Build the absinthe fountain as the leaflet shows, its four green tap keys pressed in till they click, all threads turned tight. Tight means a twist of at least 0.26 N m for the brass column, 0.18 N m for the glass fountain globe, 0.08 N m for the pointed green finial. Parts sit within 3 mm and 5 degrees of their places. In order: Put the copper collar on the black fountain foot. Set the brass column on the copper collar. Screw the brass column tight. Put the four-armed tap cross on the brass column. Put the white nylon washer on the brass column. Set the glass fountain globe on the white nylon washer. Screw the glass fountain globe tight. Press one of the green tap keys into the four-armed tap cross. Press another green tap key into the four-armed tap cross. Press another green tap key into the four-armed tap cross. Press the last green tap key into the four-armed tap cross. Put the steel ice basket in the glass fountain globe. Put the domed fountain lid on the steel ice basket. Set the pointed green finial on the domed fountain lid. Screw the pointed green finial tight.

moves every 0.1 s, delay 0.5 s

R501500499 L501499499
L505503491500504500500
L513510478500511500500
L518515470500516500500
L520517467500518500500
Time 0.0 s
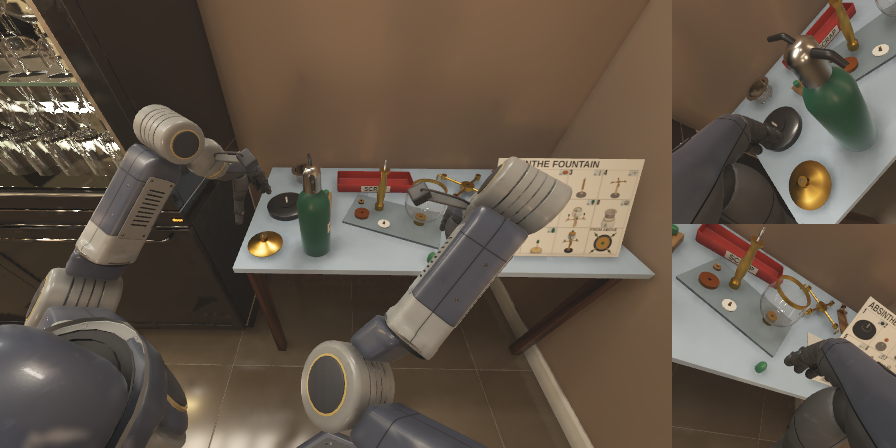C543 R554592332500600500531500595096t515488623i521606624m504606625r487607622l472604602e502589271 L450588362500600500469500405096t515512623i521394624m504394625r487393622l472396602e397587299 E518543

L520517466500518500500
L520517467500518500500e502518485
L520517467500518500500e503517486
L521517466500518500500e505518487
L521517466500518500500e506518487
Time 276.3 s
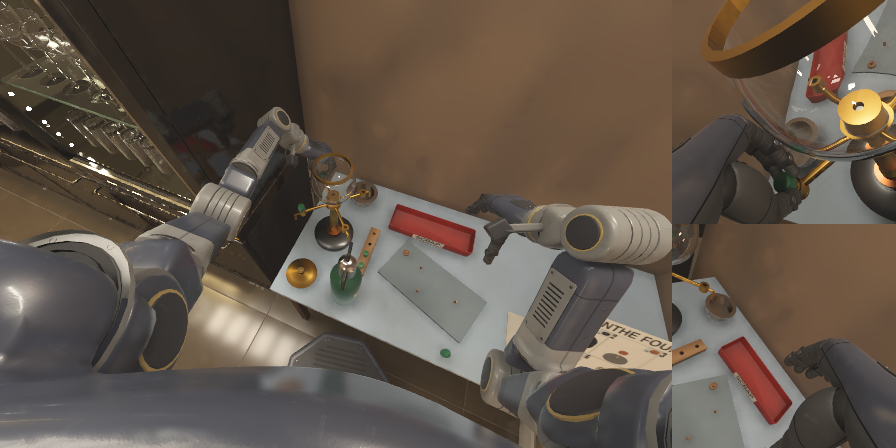C560 R574614309500600500502500600096t515488623i521606624m504606625r487607622l472604602e574626240 L488658389502600499402502480010t515468624i523445625m505441625r490457556l478458551e442600314 E512560

L500498498t501480493i498510496m501511495
L500499498t500493498i499503499m501504498
Lt500501500i500499500m500499500
Lt500502500i500498500m499498500
Lt500503500i500497500m499497500
L499498498t500503500i500496500m499497500
L499489499t501510500i500485500m500489500r500501502l500502504
L500479500500498500500t501507500m501492500r500502506l500501503
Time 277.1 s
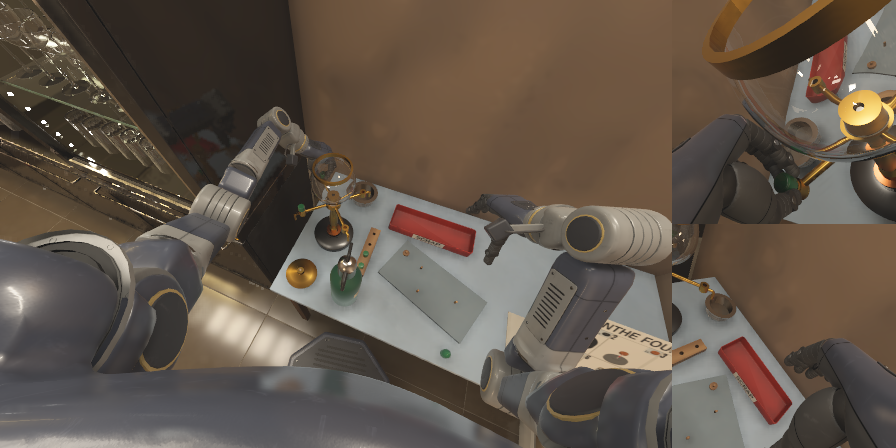C561 R574614309500600500502500600096t515488623i521606624m504606625r487607622l472604602e574626240 L488658389502600499402502480012t514469624i523445625m505440625r490457556l478458551e442600313 E512560

L502470503500492500500m502494500r500502506l501502506
L504467507500486500500r500500502l501500503
L505466511500483500500r500500502l500500503
L506466513500483500500r500500502l500500502e498492506
L507467514500483500500l500501503
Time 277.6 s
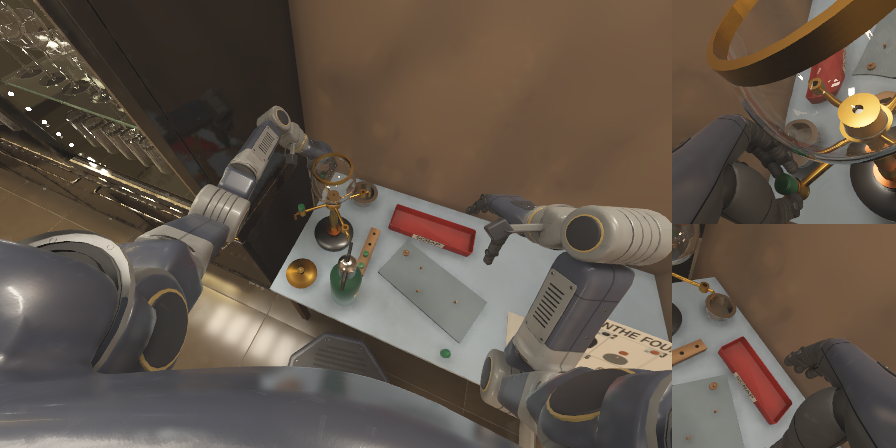C560 R574614309500600500502500600096t515488623i521606624m504606625r487607622l472604602e574626240 L488656389502600499402502481024t514475624i523438626m504434625r490458557l478459552e441600313 E512560

L506467514500483501500r500500502l500500501
L505466512500484501500r500500502l501500501
L502466507500484500500
L493470496500485500500
L484475485500486500500
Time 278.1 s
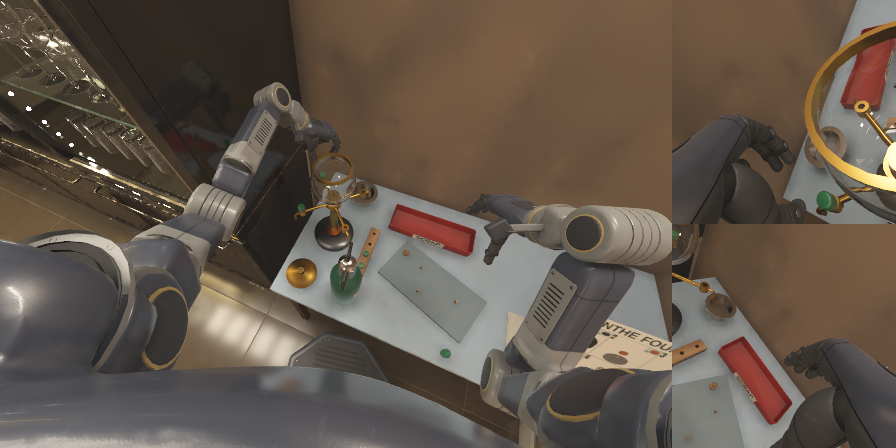C560 R574613309500600500502500600096t515488623i521606624m504606625r487607622l472604602e574626240 L490638394502600500410502457037t515479624i523428626m506428625r490459563l478460558e439599314 E512560

L479484476500487500500
L477492472500487500500
L477499471500488500500
L478502470499490500500e486518479
L479504470499491501500
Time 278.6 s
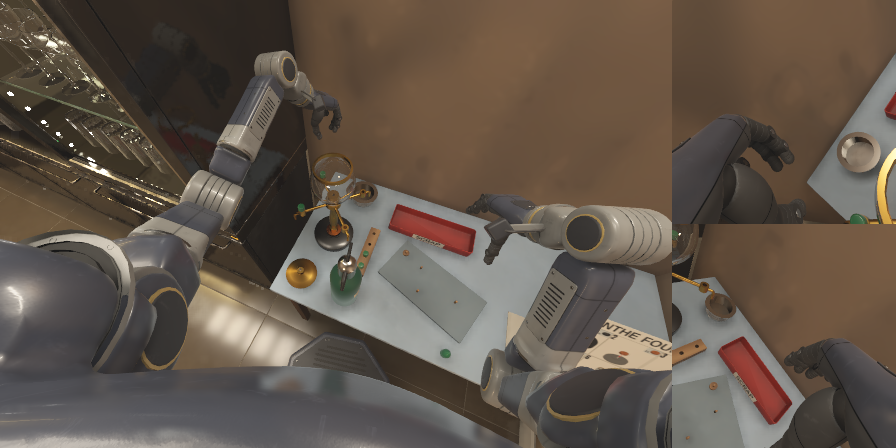C561 R574613309500600500502500600096t515488623i521606624m504606625r487607622l472604602e574626240 L491620398501600500427501431037t515479624i523428626m506428625r490459566l479461560e438595316 E512560

L479506470499492501500
L478507470499493500500
L478506471500494500500
L478506471500495501500
L479506470499496501500
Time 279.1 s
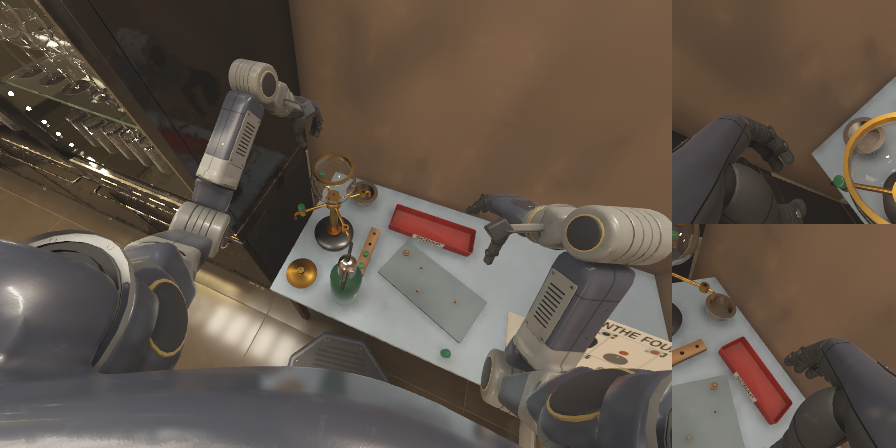C560 R574613309500600500502500600096t515488623i521606624m504606625r487607622l472604602e574626240 L479616385501600501446501416037t515479624i523428626m506428625r490459566l479461560e430606306 E512560

L479507470499497500500
L479507471499498500500
L478507471
L478507471500499501500
L479508471
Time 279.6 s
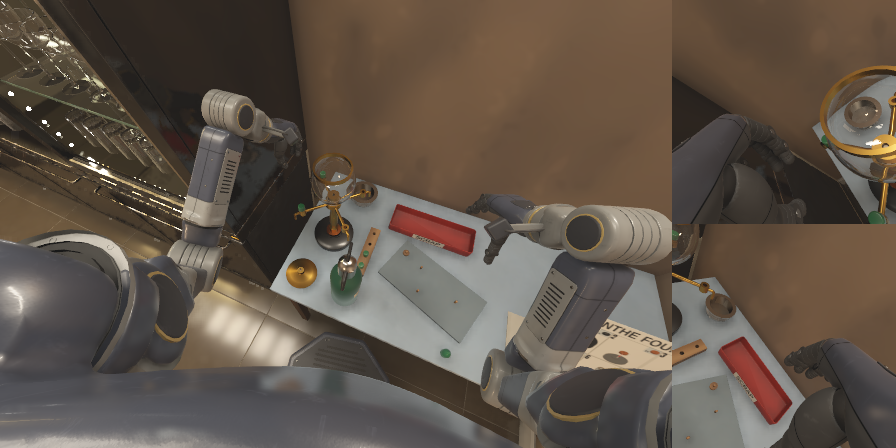C560 R574613309500600500502500600096t515488623i521606624m504606625r487607622l472604602e574626241 L467620369501600501458501409037t515479624i523428626m506428625r490459566l479461560e427617291 E512560

L479508471
L479509471499501500500
L480510471
L481511473
L483511477500501501500
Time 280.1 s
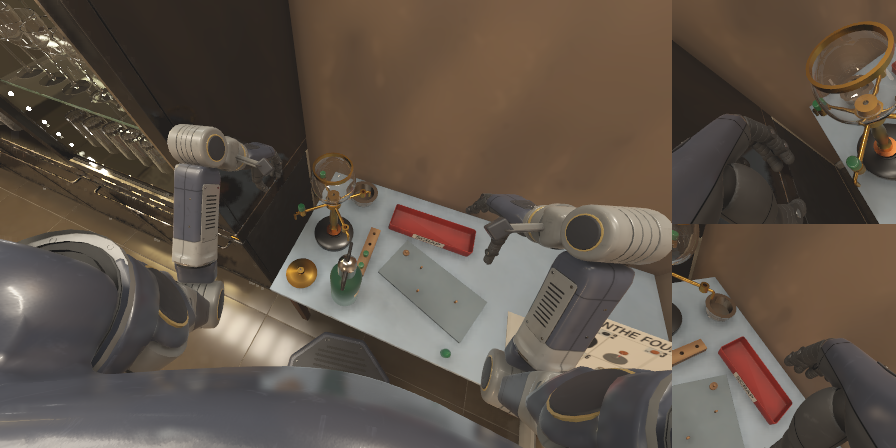C560 R574613309500600500502500600096t515488623i521606624m504606625r487607622l472604602e574626241 L454624353500600501462501408037t515479624i523428626m506428625r490459566l479461560e430625274 E512560

L490507486
hold
L499500499499500500500
hold
hold
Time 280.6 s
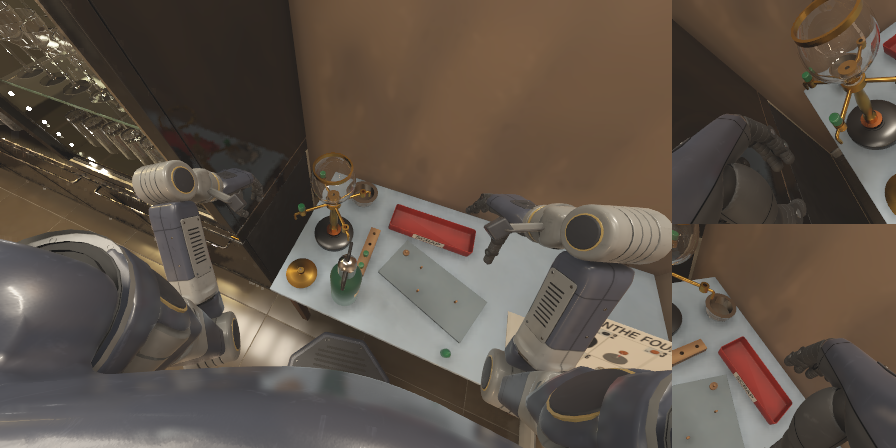C560 R574613309500600500502500600096t515488623i521606624m504606625r487607622l472604602e574626241 L443630338500600500461500408037t515479624i523428626m506428625r490459566l479461560e440629258 E512560

hold
Rr500499500
Ri501500500m501500500r500480501l501492504 L500499499
Ri502500500m502500500r501448487l503463506
Ri502500500r502438457l507439486
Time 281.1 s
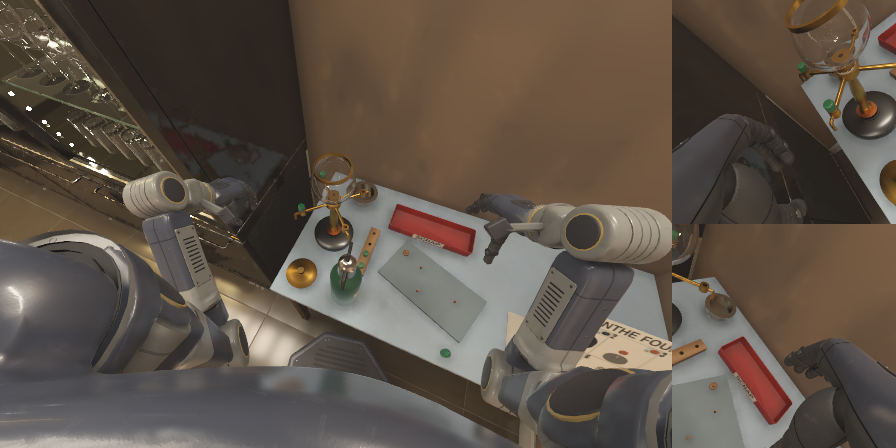C560 R574614309500600500502500600096t515488623i521606624m504606625r487607622l472604602e574626241 L440631334500600500460500408037t515479624i523428626m506428625r490459566l479461560e443630256 E512560

Rr502460447l506448460
Rl504475456
Rr501499488l500497475
Rr500500498l501500492
R499502501500499500500t500504501i500493501m500496500r500500497l500500495
R496513510500495500500t500512501i500485501m500488500l500500496
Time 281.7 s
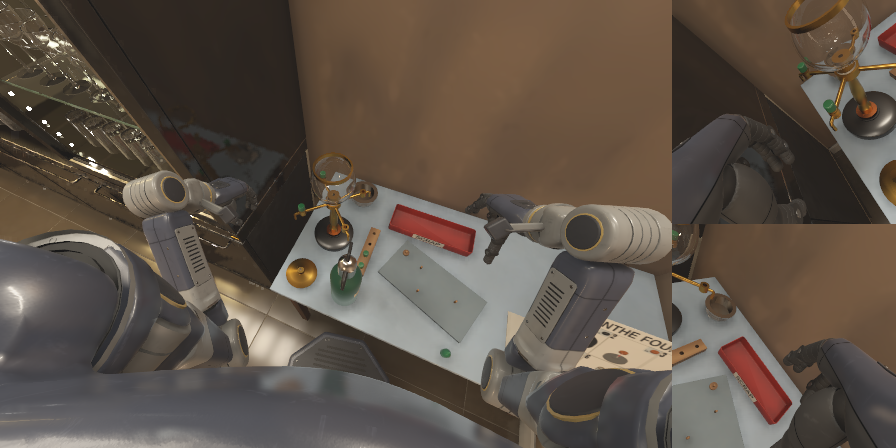C560 R574613309500600500502500600096t515488623i523605624m506606625r488553606l475564607e574626241 L440631334500600500460500408037t515479624i523428626m506428625r490459566l479461560e442630256 E512560

R492525519500491500500i501486501m500488500
R489533526500487500500t500513500i501489500m500488500
R489537529501486500500t500512500i500489500m500488500
R488539529501486500500t500513500i500489500m500488500
R486539527501485500500t500513500i500489500m500488500
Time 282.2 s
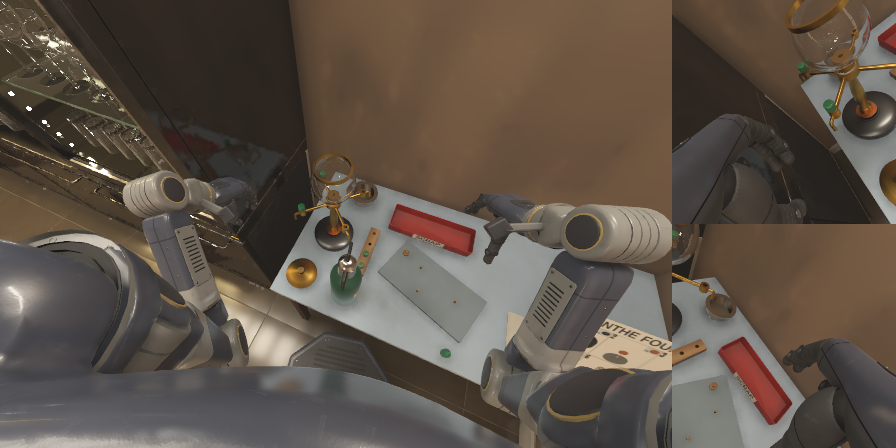C560 R574614310500600500501500600096t515489623i523603625m506605625r490540568l479539562e574626241 L440631334500600500460500408037t515479624i523428626m506428625r490459566l479461560e442630256 E512560

R484540525501485500500t500510500i500495500m500490500
R481541523501485500500t500503500i500496500m501495500
R479541520501485500500t500502500m501497500
R477541517501486500500t500502500i500497500m500498500
R476541514501486500500t501512498i499493498m500494498r500500498l501500498
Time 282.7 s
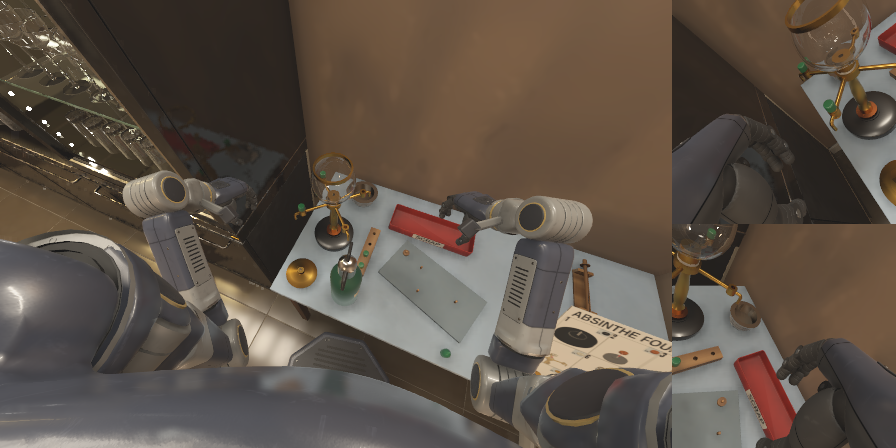C560 R569632324500600499478501598059t515509624i524582626m506585625r490540566l478539560e570627239 L440631334500600500460500408037t515479624i523428626m506428625r490459566l479461560e443630256 E512560

R474541511501485500500t500502500i500498500m500498500r500500499l501500500e506497510
R471541508501485500500t500498500i500502500m500501500r500500501e506496511
R470540505501486500500t499495501r500500501l500500501
R469540501501485501500
R468539499501485501500
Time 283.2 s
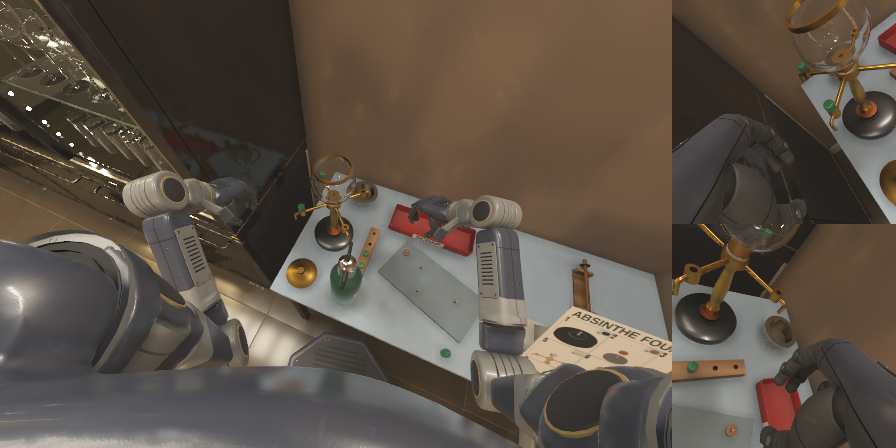C560 R558655337500600499451501587042t515518624i524574626m507575625r490540566l478539560e570627242 L440631334500600500460500408037t515479624i523428626m506428625r490459566l479461560e443630256 E512560

R468536498501486500500
R471533496501487500500
R475528496500489500500
R480523497500492500500
R489512498501496501500
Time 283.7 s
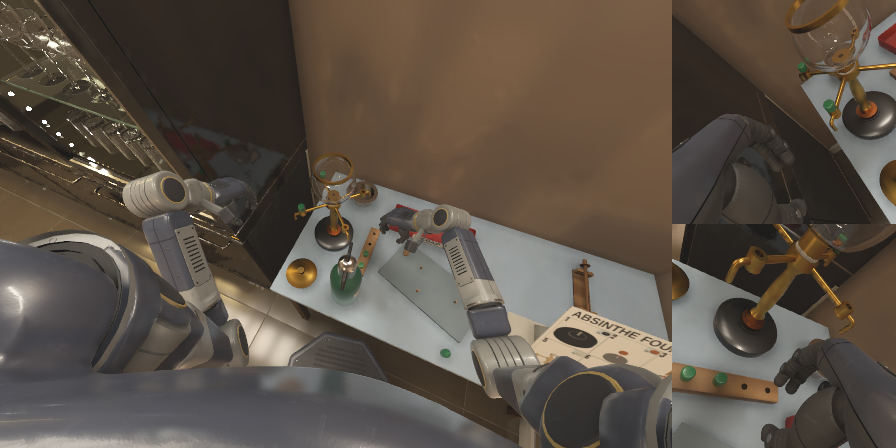C560 R542679341500600499429500570040t515519624i524574625m506574625r490540566l479539560e572625249 L440631334500600500460500408037t515479624i523428626m506428625r490459566l479461560e443630256 E512560

hold
R500499499
hold
R500501499t500505500i500496500m500496500
R500511498t500506500
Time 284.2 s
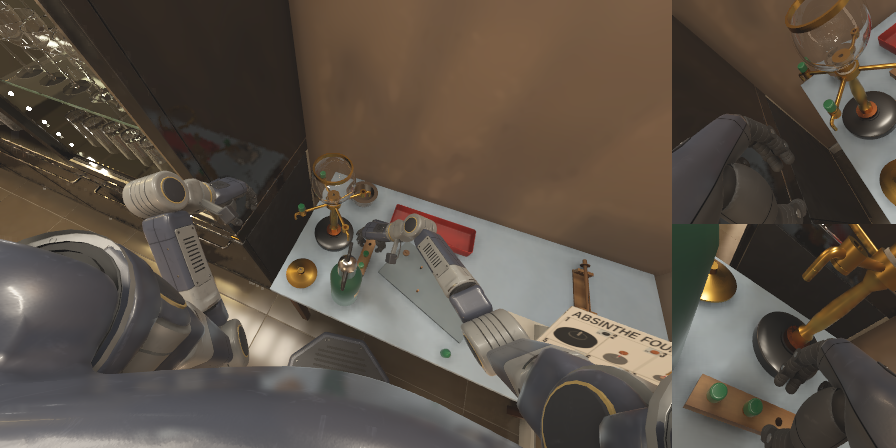C560 R527696340500600499415501552040t515519624i524574625m506574625r490540566l479539560e570622258 L440631334500600500460500408037t515479624i523428626m506428625r490459566l479461560e443630256 E512560

R501522498500499500500t500506500i500496500m500496500
R501524498t500505500i500496500m500496500
R501520498t500504500i500496500m500496500
R500514498t500504500i500496500m500496500
R500508499t500504500i500496500m500496500
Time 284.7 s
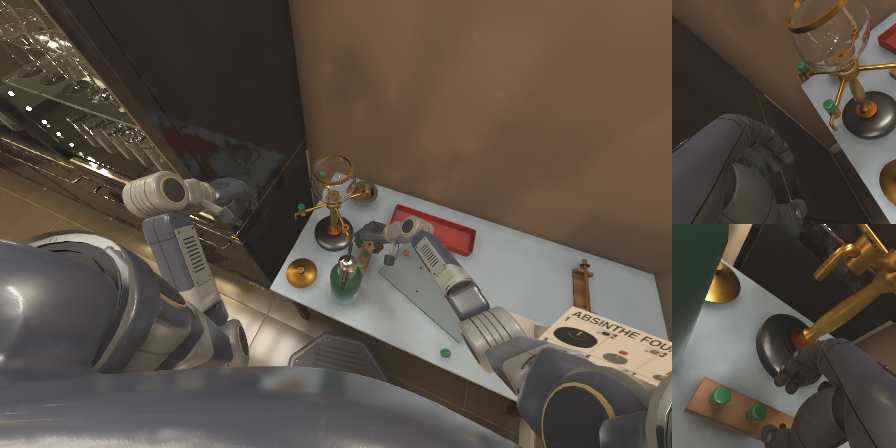C560 R526698340499600500414500551038t515520624i524573625m506573625r490540566l479539560e569622259 L440631334500600500460500408037t515479624i523428626m506428625r490459566l479461560e443630256 E512560

Rt500504500i500496500m500496500
Rt500504500i500495500m500496500
Rt500505500i500495500m500496500
Rt500500499i500501500m500496500
Rt500502499i500499499m500499500
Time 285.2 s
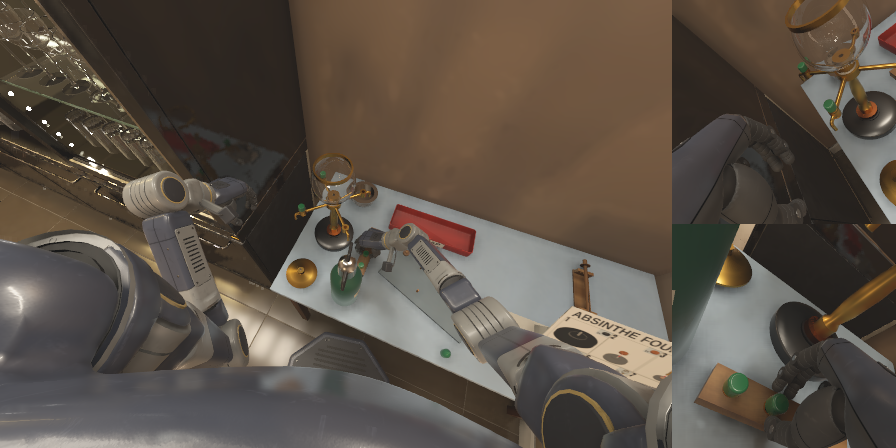C560 R527709339500600500414500550023t515528625i524566625m506567625r490540566l479539560e566621263 L440631334500600500460500408037t515479624i523428626m506428625r490459566l479461560e443630256 E512560

Rt501513496i499493498m500496498r500500499l500500499
Rt502522493i498489497m499493496r500500497l501500497
Rt502521493m499492496
Rr500500497l501501497
Ri498489496m500492496r500500497l501500497
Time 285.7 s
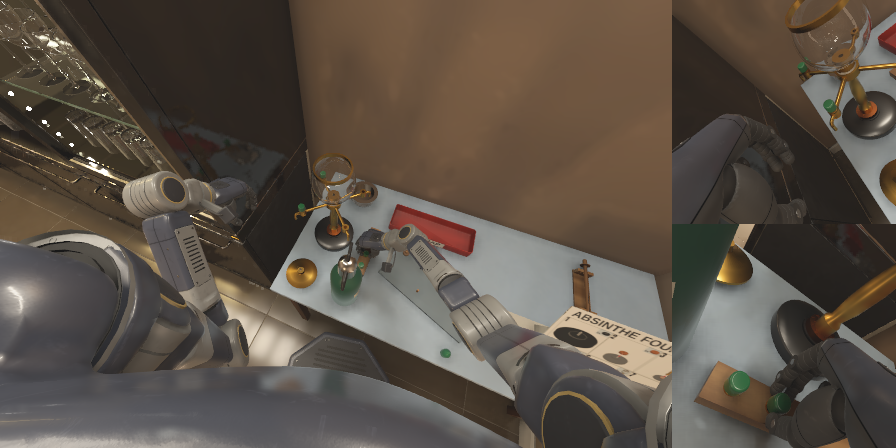C560 R527710339500600500414500551016t515531625i524562626m506561625r490540566l479539560e566621264 L440631334500600500460500408037t515479624i523428626m506428625r490459566l479461560e443630256 E512560

Rr500500497l500500498
Rr500500497l500500498
hold
R500499500m500492497r500501497l500501498
hold
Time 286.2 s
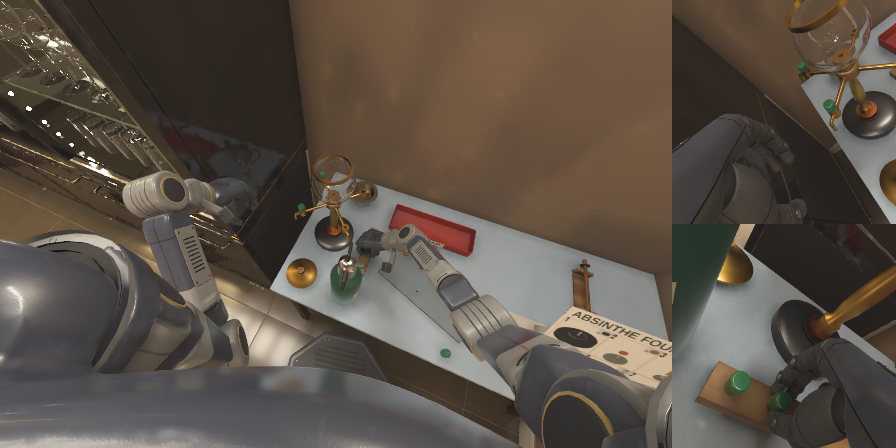C560 R527710339500600500414500551013t515534624i523562625m506561625r490540563l479539557e566621263 L440631334500600500460500408037t515479624i523428626m506428625r490459566l479461560e443630256 E512560

hold
Rr500501499l500501498
hold
R500495499t503521492i499489496m500491496r500501499l500501499
R500487499r499501499
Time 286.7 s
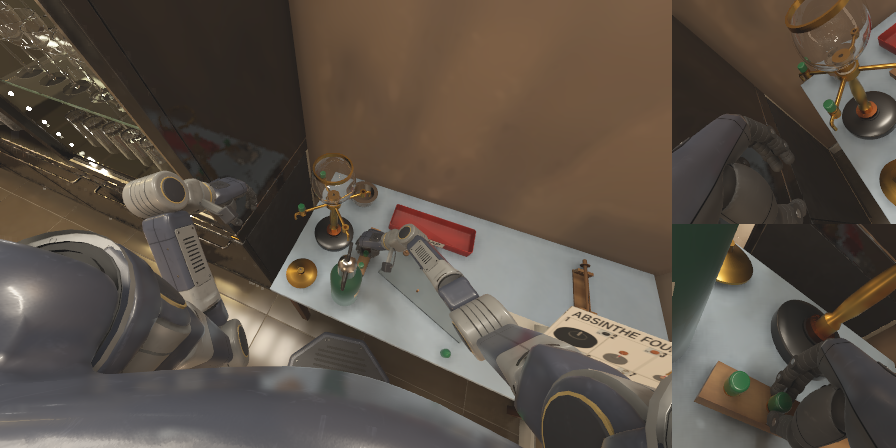C560 R526710340500600500414500551013t515534624i523561625m506561625r490540558l479540553e566621264 L440631334500600500460500408037t515479624i523428626m506428625r490459566l479461560e443630256 E512560

R503481500500501500500t503522492i498488496r499501499
R508477503500502500500m499490496r500501499
R515474507500503500500
R523473512500503500500e514496502
R529471516500504500500e516493506
R534470519500505500500
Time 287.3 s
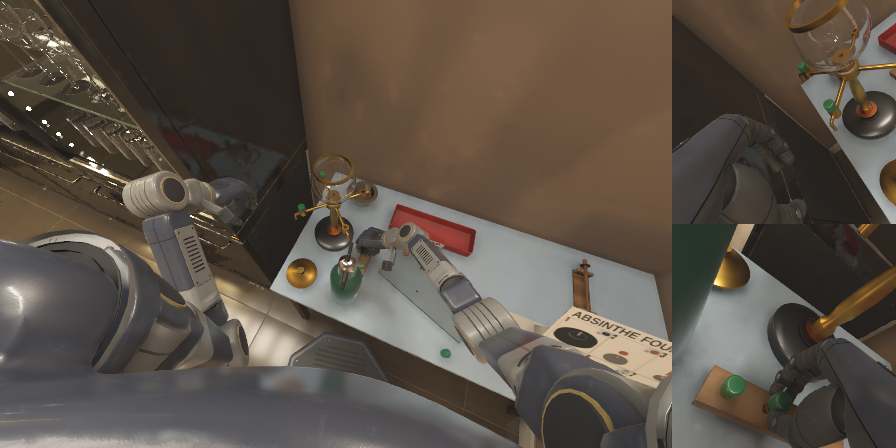C560 R527706340499600500414500551012t515534624i524561625m506561625r490542556l478541551e567621262 L440631334500600500460500408037t515479624i523428626m506428625r490459566l479461560e443630256 E512560

R535469520500505500500
R535469521500505500500
R532467521500505500500
R528464522500505500500
R518460523500505500500
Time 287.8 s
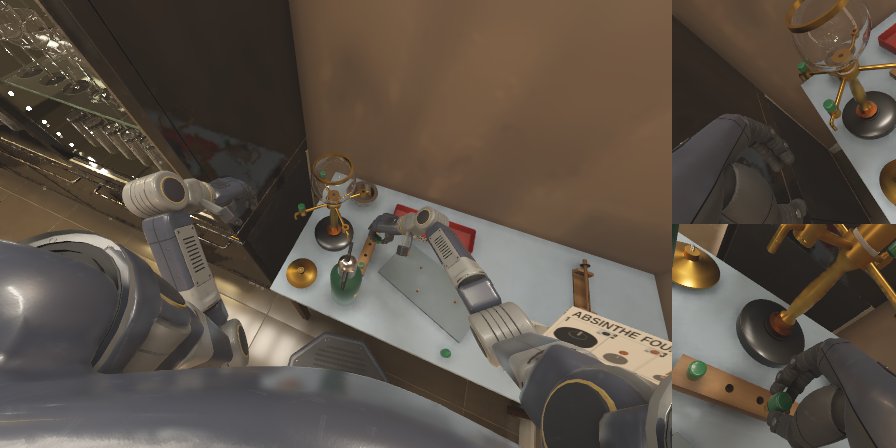C560 R538691346499600500417499556012t515534624i524561625m506561625r490543556l478542551e573621260 L440631334500600500460500408037t515479624i523428626m506428625r490459566l479461560e443630256 E512560

R505457523500505499500
R490457520500505499500
R476460517500505500500e501486518
R467464513500505500500
R462467510500505500500
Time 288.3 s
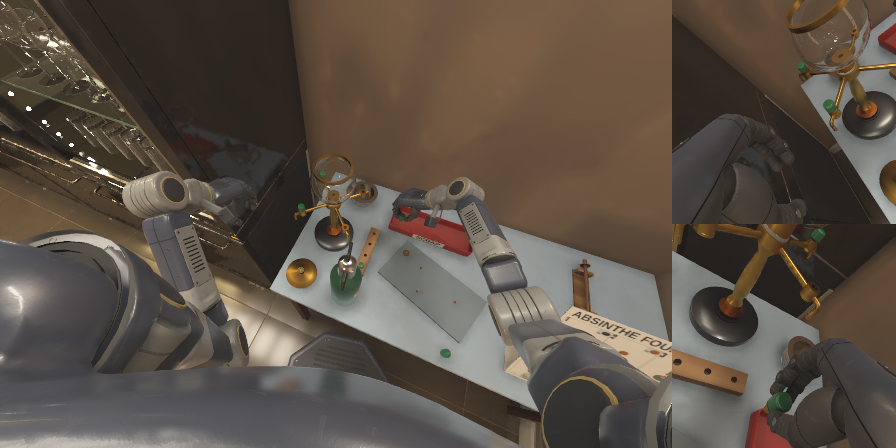C560 R556673359499600500424499564012t515534624i524561625m506561625r490543556l478542551e580614267 L440631334500600500460500408037t515479624i523428626m506428625r490459566l479461560e443630256 E512560

R459471509500505500500
R457475509500505500500
R458483508500504500500
R463493507501504501500
R473506505501504501500
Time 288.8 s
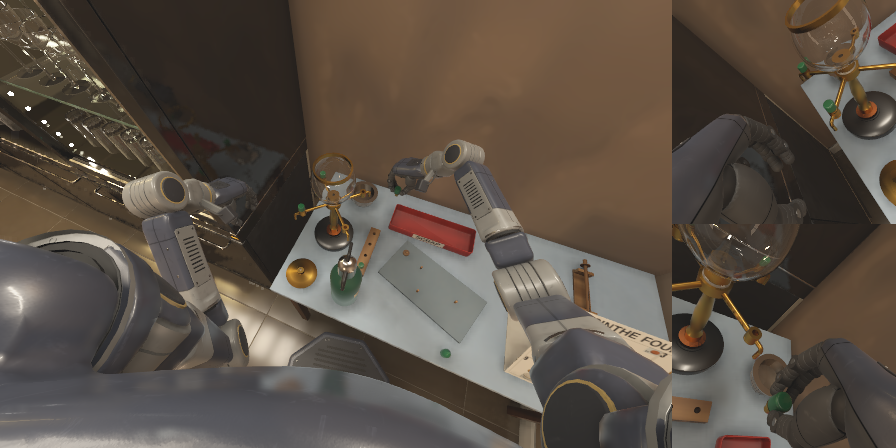C560 R546651369500600500430500571012t515534624i524561625m506561625r490543556l478542551e582607276 L440631334500600500460500408037t515479624i523428626m506428625r490459566l479461560e443630255 E512560

R486517502
R496518499500501500500
hold
hold
R500499499
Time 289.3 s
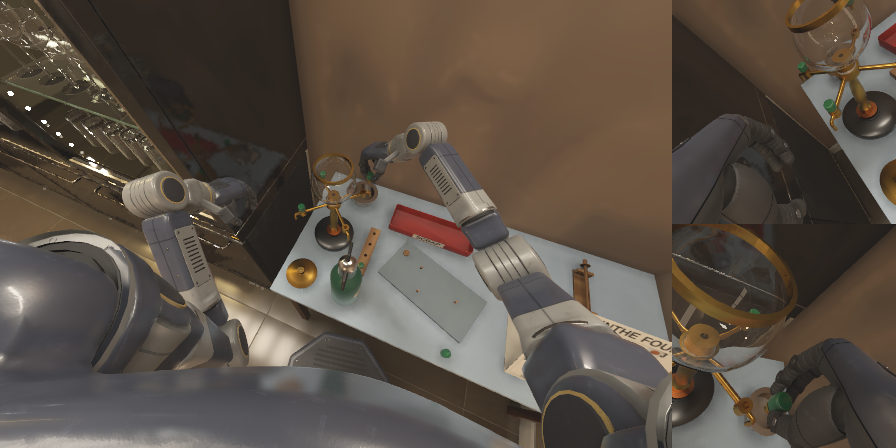C560 R524643374500600500436500577012t515534624i524561625m506561625r490543556l478542551e574602285 L440631334500600500460500408037t515479624i523428626m506428625r490459566l479461560e443630255 E512560

hold
hold
R501507496501500502500
R502514494502500504500
R502511496
R502503498
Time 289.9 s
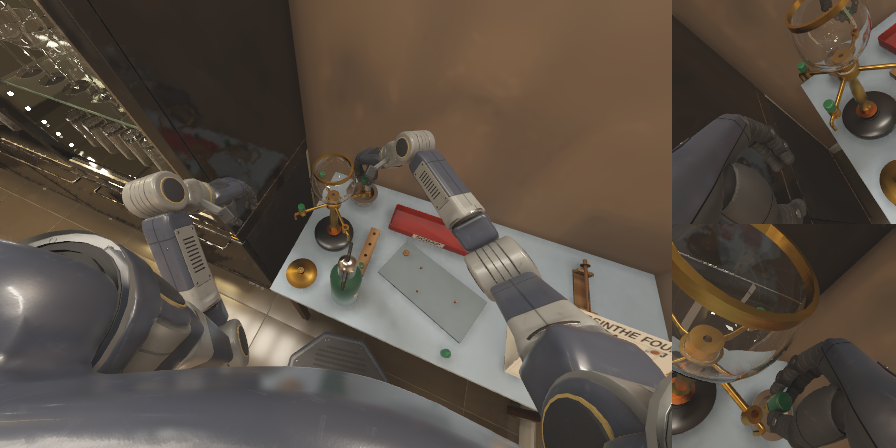C560 R521648375500600500438500578012t515534624i524561625m506561625r490543556l478542551e571604285 L440631334500600500460500408037t515479624i523428626m506428625r490459566l479461560e443630255 E512560

hold
Rt502521492i498487495
hold
R500502498
R501504498
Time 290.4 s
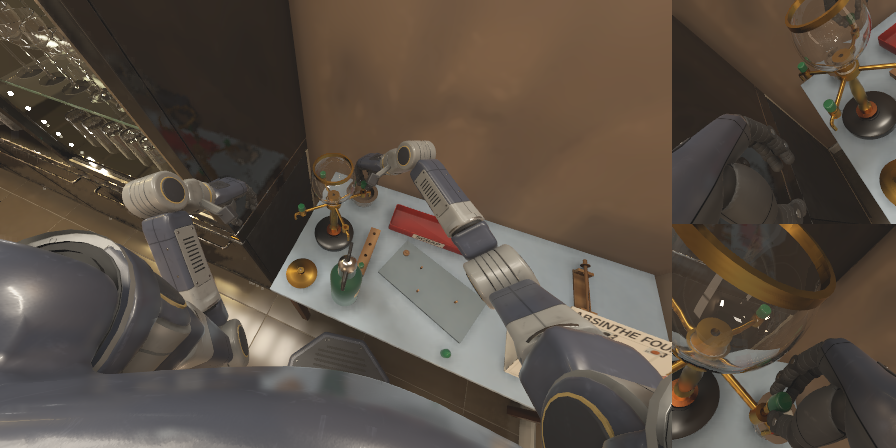C560 R521652374496600501438497578012t515534624i524561625m506561625r490543556l478542551e571606282 L440631334500600500460500408037t515479624i523428626m506428625r490459566l479461560e443630255 E512560

R501504499
R500503499
R500502498
R500502498
hold
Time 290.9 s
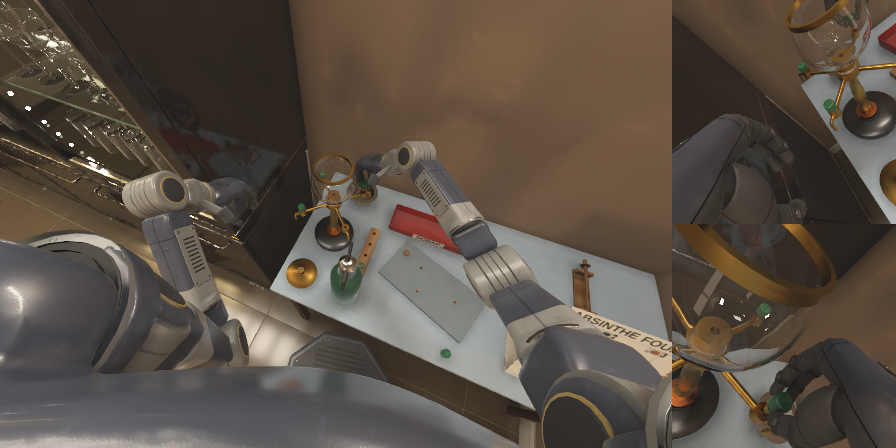C560 R522653374496600502438496578012t514534624i524561625m506561625r490543556l478542551e571607282 L440631334500600500460500408037t515479624i523428626m506428625r490459566l479461560e443630255 E512560

R500500499
hold
hold
R501503499
R501507498
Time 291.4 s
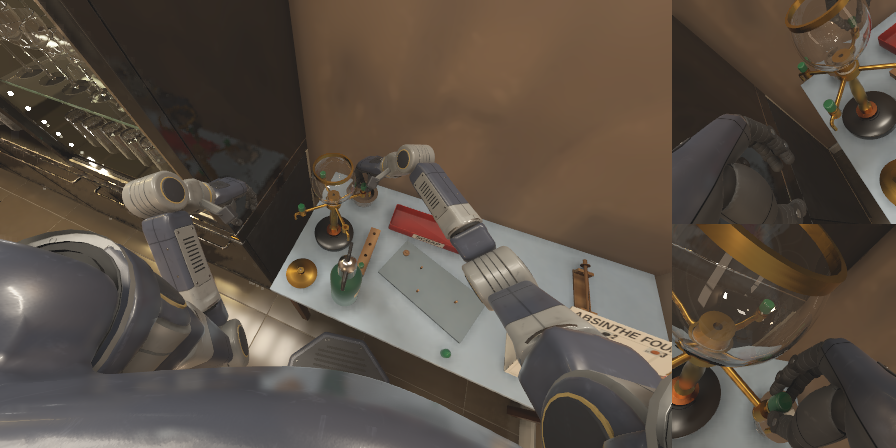C560 R522655374496600502438496578012t514534624i524561625m506561625r490543556l478542551e570607282 L440631334500600500460500408037t515479624i523428626m506428625r490459566l479461560e443630255 E512560

R500507498e501498501
R500505499
R501505499t504522492i497486495m500490495
R501507498t504525490i497485494m500489494
R501507498t504526489m500488494
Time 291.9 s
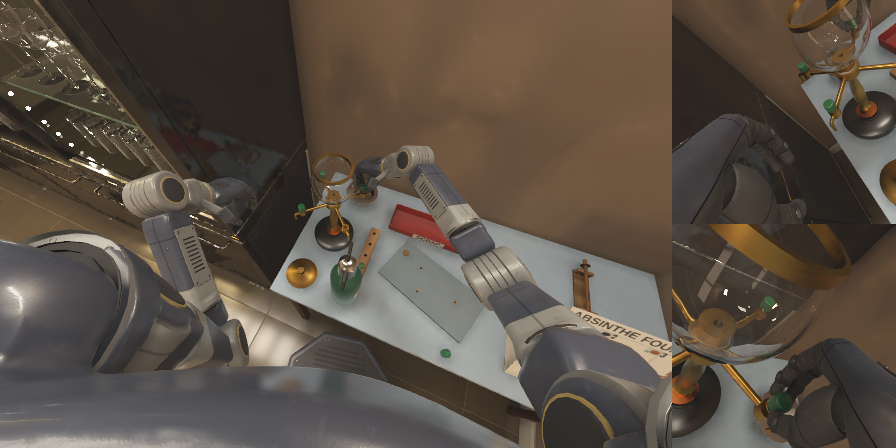C560 R522657374496600502438496578012t514534624i524561625m506561625r490543556l478542551e570607282 L440631334500600500460500408037t515479624i523428626m506428625r490459566l479461560e443630255 E512560

hold
hold
R501504498
R501502498
R501499498
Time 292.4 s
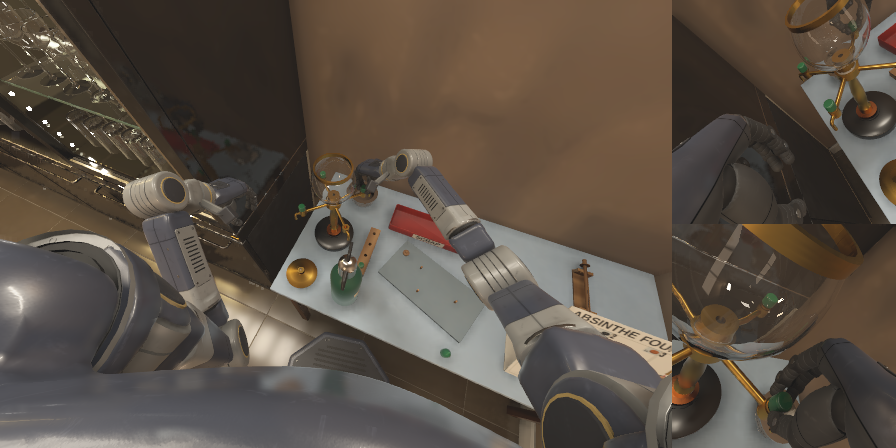C560 R522658374496600502438496578012t514534624i524561625m506560624r490543556l478542551e570607283 L440632334500600500460500408037t515479624i523428626m506428625r490459566l479461560e443630256 E512560

R501498498
R501498498
hold
hold
Rt502513496i498492498m500494498
R500499498t500499500i500499500m500499500
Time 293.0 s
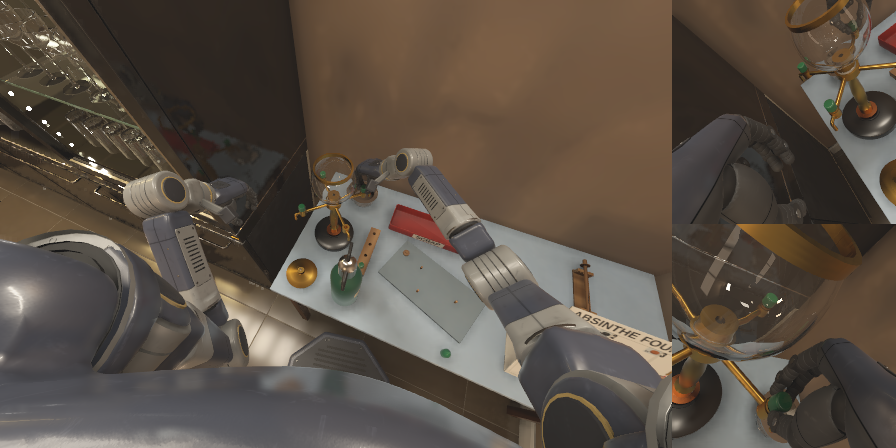C560 R522658374496600502438496578012t515534624i524561625m506561624r490543556l478542551e571607282 L440632334500600500460500408037t515479624i523428626m506428625r490459566l479461560e443630255 E512560

R500500498t500498500i500501500m500501500
Rt500498500i500502500m500502500
Rt500497500i500504500m500504500
R501498498t500491500i500508500m500508500r500499502l500499501
R501490498t500490500i500509500m500511500r500497503l500499503
R500481499i499506500m500507500r500498506
R500476499t501497500m500502500r500499504l501498506
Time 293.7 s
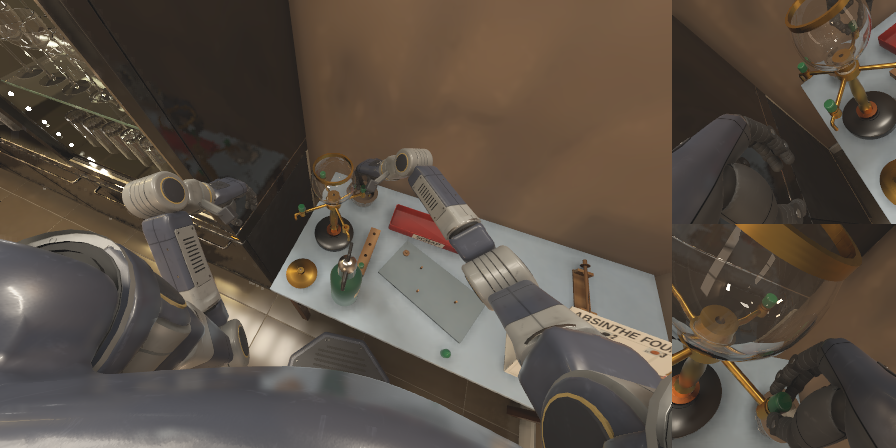C560 R522658374496600502438496578016t514532624i524563625m506562625r490543556l478542551e570607282 L440631334500600500460500408037t515479624i523428626m506428625r490459566l479461560e443630255 E512560

R501478499r500500503l501500503
R501486499r500500502l500500503
Rr500500502l500500502
Rr500500502
Rr500500502
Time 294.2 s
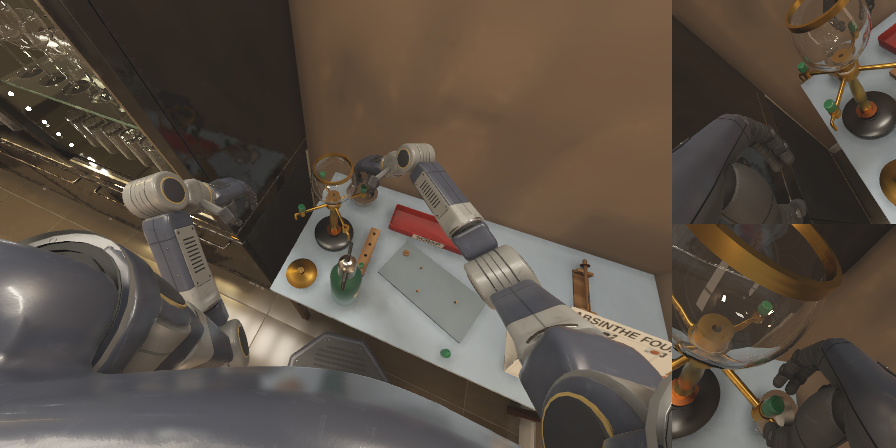C560 R522653374496600502438496578036t514522624i524572626m506573625r490540561l478540554e571606282 L440632334500600500460500408037t515479624i523428626m506428625r490459566l479461560e443630255 E512560

R501497498t500498500i500502500m500502500r500500502l501500501
R509488494500498500500
R519482489500495500500
R531492484500494500500
R539508479499493499500
R541518478499493499500
